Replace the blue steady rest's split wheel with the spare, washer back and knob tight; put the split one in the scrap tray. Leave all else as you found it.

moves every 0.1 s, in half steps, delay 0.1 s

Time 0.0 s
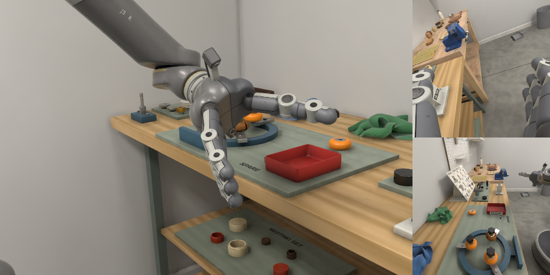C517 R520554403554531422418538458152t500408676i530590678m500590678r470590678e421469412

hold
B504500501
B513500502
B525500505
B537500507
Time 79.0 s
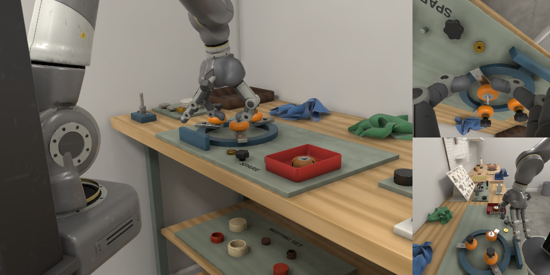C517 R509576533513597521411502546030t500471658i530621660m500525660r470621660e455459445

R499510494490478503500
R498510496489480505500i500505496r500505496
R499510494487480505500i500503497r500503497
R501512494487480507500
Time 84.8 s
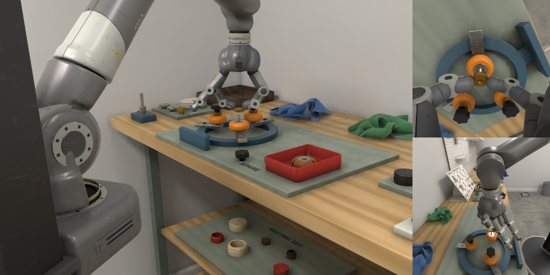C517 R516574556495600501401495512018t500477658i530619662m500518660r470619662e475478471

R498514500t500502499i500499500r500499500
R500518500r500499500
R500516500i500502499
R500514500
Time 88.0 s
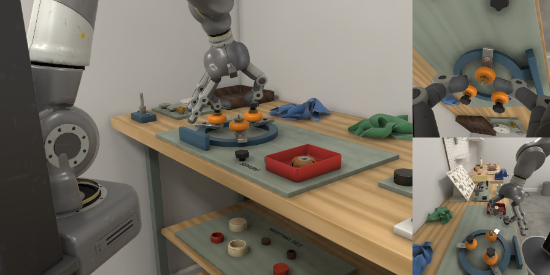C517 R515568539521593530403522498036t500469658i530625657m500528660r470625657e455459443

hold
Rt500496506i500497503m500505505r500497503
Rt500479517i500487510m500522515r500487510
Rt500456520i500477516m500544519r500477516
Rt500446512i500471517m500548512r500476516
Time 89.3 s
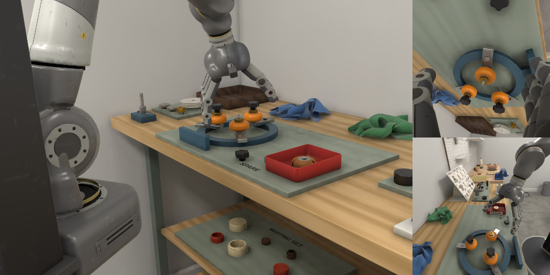C517 R515568539521593529402522498145t500414676i530583678m500583678r470583679e455459443

R500500496t500508500i500489500m500489500r500489500
R501502494498498500500t500507500i500489500m500489500r500489500
R501504492498498500500t500506500i500489500m500489500r500489500
R499504490498498500500t500506500i500489500m500489500r500489500
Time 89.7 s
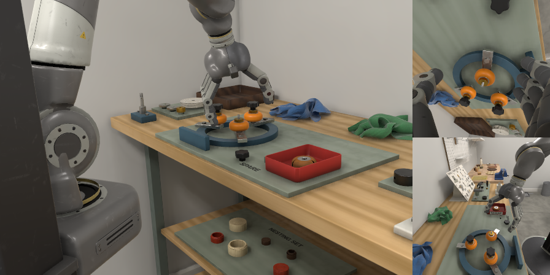C517 R515568538520594528403522497121t500425677i530569678m500569678r470569678e455459443

R499504490498496502500t500507500i500489500m500489500r500489500
R499504488496496502500t500508500i500489500m500489500r500489500
R499504488496496500500t500509499i500488500m500489500r500489500
R500504486496496500500t500510499i500488500m500488500r500489500
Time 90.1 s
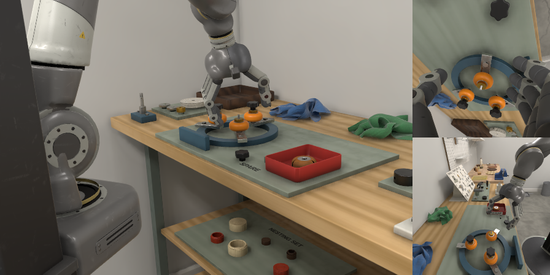C517 R515569536519594527403521494103t500431677i530558678m500557678r470558678e455459442

R500506484496496500500t500510500i500488500m500488500r500489500
R502506482496494502500t500510500i500488500m500488500r500488500
R502506482496494502500t500511500i500488500m500488500r500488500
R500506480494494501500t500510500i500495500m500495500r500489500
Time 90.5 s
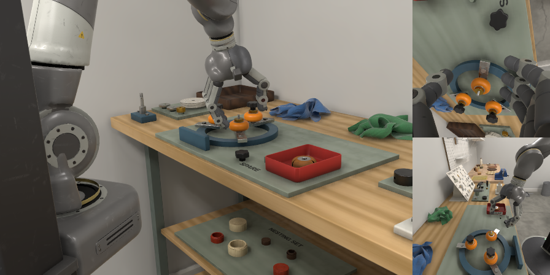C517 R515570532518595525403521489075t500443676i530542678m500542678r470543679e455458441

R500506480494494501500t500511500i500495500m500494500r500494500
R500508480494494501500t500512500i500496500r500496500
R500508478492492501500t500512500
R501508476492492501500t500501500i500499500
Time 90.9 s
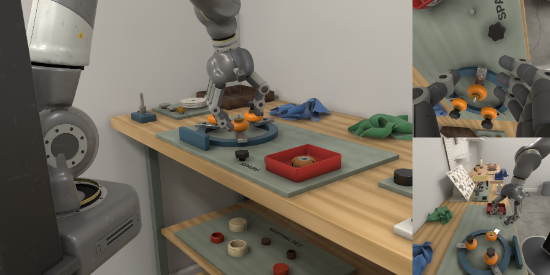C517 R515572527516596521403519483056t500455676i530535678m500535678r470534679e455458441

R500508478492492503500t500502499i500497499m500497499r500498499
R500508478492494503500t500506500i500499500m500499500r500500499
R502508482492494503500t500504499i500498499m500498499r500499499
R500508482491494505500t500503500i500499500m500499500r500499500
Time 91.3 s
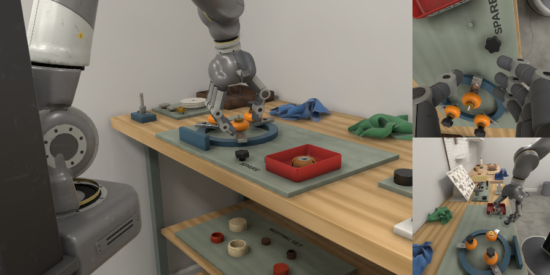C517 R515574522513598516404516477049t500461676i530533678m500533678r470533678e456459441

R502508484491494505500i500501500m500501500r500501500
R502506486491496505500t500503500i500499500m500499500r500499500
R501506488491496505500t500501500i500501500m500501500r500501500
R501506490491496505500t500502500i500499500m500499500r500499500
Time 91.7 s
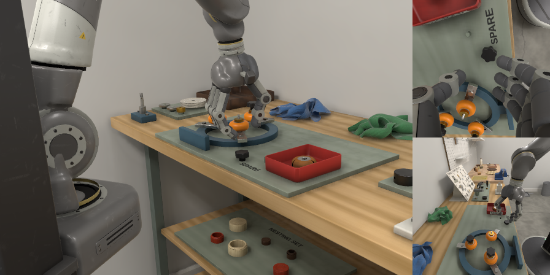C517 R515575519508599510405511472046t500463676i530533678m500532678r470533678e458459442

R501506490491496507500i500501500m500501500r500501500
R499506492493498507500
R501506492493498505500
R501506492494498503500
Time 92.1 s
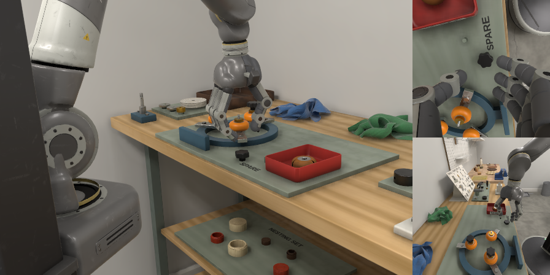C517 R515577517503600505405505469046t500464676i530533678m500533678r470533678e461461444

R501508494496498504500
R500508496496498504500
R500508496496498504500
R500506498
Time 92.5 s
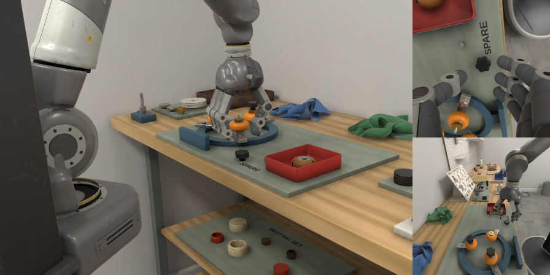C517 R515578515501600501405501467046t500464676i530533678m500533678r470533678e464462445

R500506498
R498506498
R500504500
R500502502
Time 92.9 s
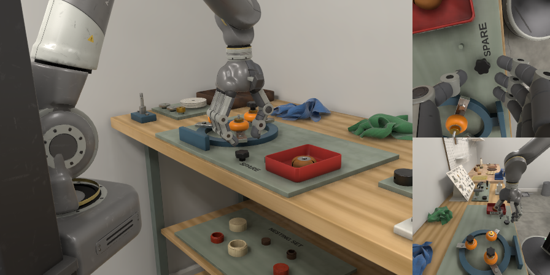C517 R515580515500600500406500467046t500464676i530533678m500533678r470533678e464462445

hold
R500500500
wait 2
R500508500
R500520500
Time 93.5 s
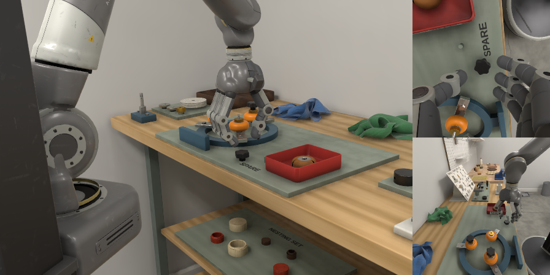C517 R515581515500600500406500467046t500464676i530533678m500533678r470533678e464462446

R500534500
R500544500t500502500i500498500m500498500r500498500
R500540498t500511500i500490500m500490500r500490500
R500532498t500502500i500499500m500499500r500500501
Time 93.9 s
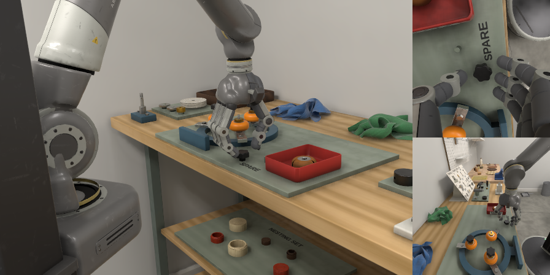C517 R515589515500600500406500467041t500467676i530531678m500531678r470531678e468464448

R500516500500500500500t500505499i500498500m500498500r500498500
Rt500507498i500496499m500496499r500496499
R500500500t500509498
Rt500503501i500496500m500496500r500496500
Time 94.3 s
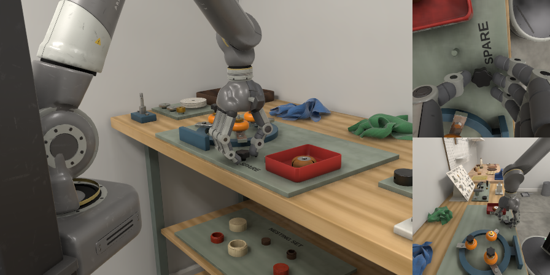C517 R515591515500600500406500467030t500474675i530526677m500527678r470526677e469465449

Rt500497502i500497501m500501501r500497501
Rt500498501i500502501r500502501
Rt500502499i500501500m500499500r500501500
R500486500t500507498i500498499m500495499r500498499
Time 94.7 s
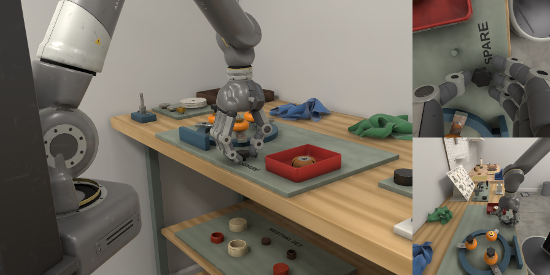C517 R515591515500600500406500467032t500472676i530525678m500528678r470526678e469465449

R500466500t500509498i500496499m500494499r500496499
R500440500r500496499
R500422500m500494498
R499416512500498500500i500498500m500492498r500498500
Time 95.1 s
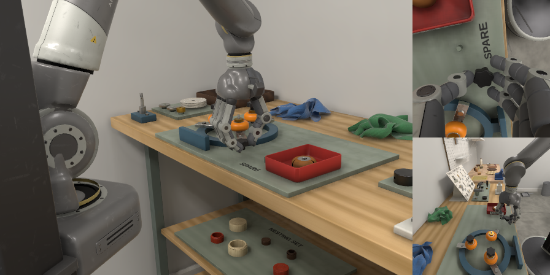C517 R515579515500600500406500467028t500476675i530522677m500528679r470522677e464462445

R501420530500494500500i500498500m500491498r500498500
R501442564498488500500
R503464597498482502500
R503484619498478502500
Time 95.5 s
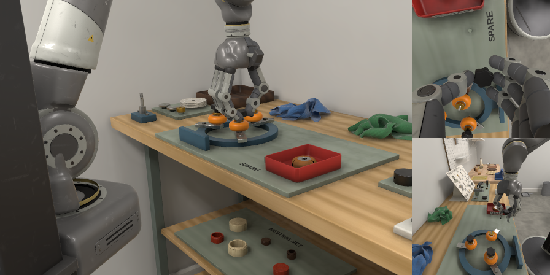C517 R515566525500600500408500461028t500476675i530520677m500528679r470520677e463462446

R503496623500476500500
R500504613502478498500
R502510595502482498500
R501520564502488500500
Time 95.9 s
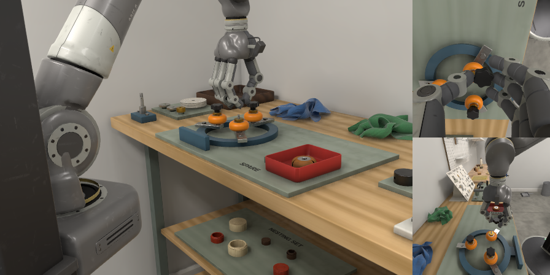C517 R516565550500600499416500446028t500476675i530520677m500528679r470520677e473472462

R500530532
R501524510
hold
hold
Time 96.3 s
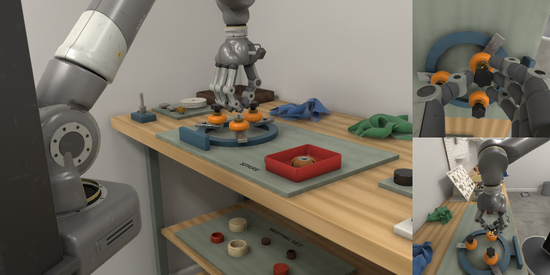C517 R516570556500600500418500443028t500476675i530520677m500528679r470520677e477478469

hold
R502508500
R502518502
R502520502
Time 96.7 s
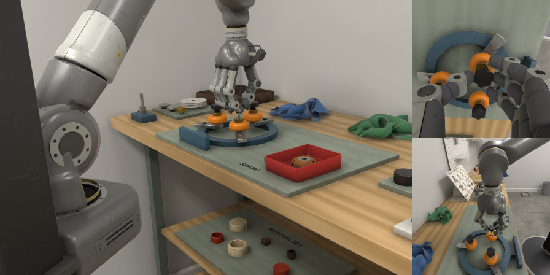C517 R516572557500600500418500443028t500476675i530520677m500528679r470520677e477478469

R500516500
R500510498500498498500
Rm500490497
R500502500500500500500m500491498
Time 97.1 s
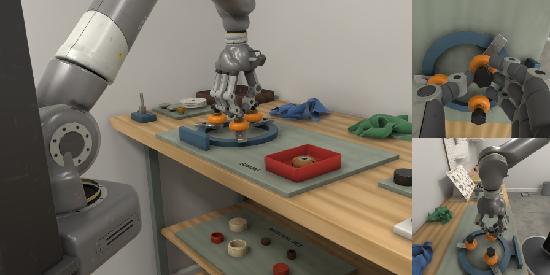C517 R516574557500600500418500443028t500476675i530520677m500528679r470520677e477478470

hold
R502502500500506500500m500492498
R502502500500532500500
R502502498500564500500
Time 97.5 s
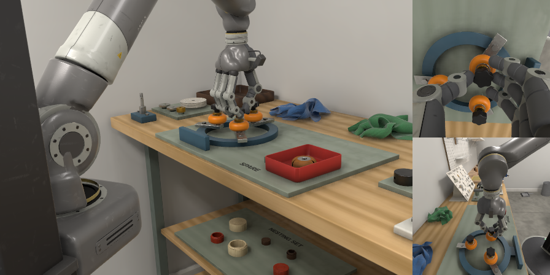C517 R516574557500600500415500447028t500476676i530520677m500528679r470520677e477478470

R502502498500588498500
R502502496500600498500
R500502496500602500500
R500502496500602500500
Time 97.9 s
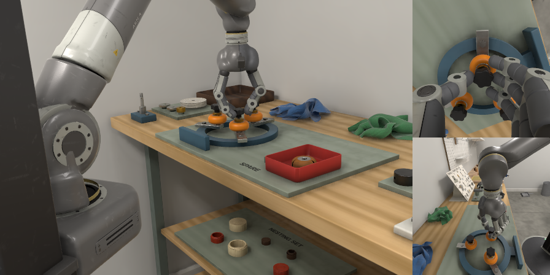C517 R517574556500600500402500520028t500476675i530520677m500528678r470520677e473477472

R500502496500602500500
R498502496500602500500
R498502498500602500500
R498502498500602500500
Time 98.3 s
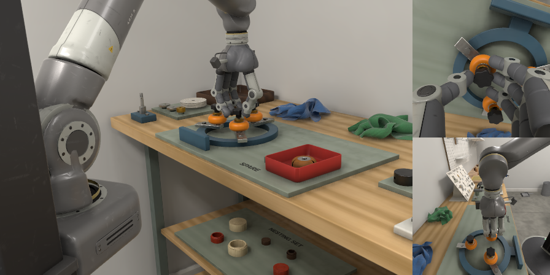C517 R516574555500600500445500583028t500476675i530520677m500528678r470520677e469476473

R498502498500602500500
R496502498500604500500
R496502498500604500500
R496502500500602500500
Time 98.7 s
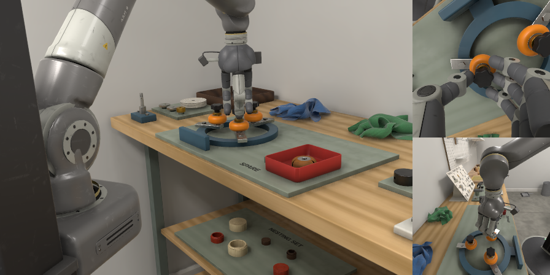C517 R516574555500600501520499598028t500476675i530520677m500528678r470520677e464476475

R496502500500602502500
R496502500500604502500
R498502502498606500500
R498502502498606500500
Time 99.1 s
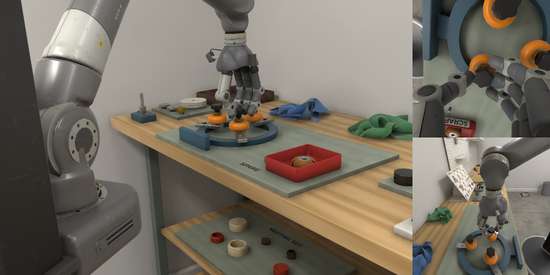C517 R515574555500600500584500555028t500476675i530520677m500528678r470520677e460476479

R498502504500606500500
R498502504500608500500
R498502504500608500500
R500502504500606500500
